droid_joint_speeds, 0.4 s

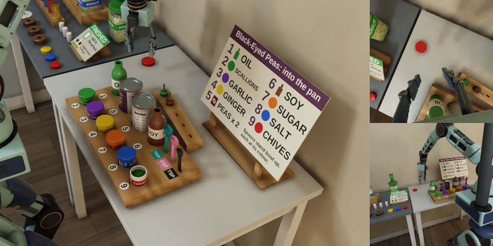R joints -36 43 -18 80 19 51 -28, 591 268 136, 11 10 -99, 64 -77 0, 68. Torso joints 352. Base. Camera 21 -940 951, 41 64 -65, 86 -50 5

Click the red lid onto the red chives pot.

[0.00, 0.61, 0.05, -0.82, 0.03, 0.11, 0.22, 0.51, -0.001, 0.000, 0.000, 0.000]
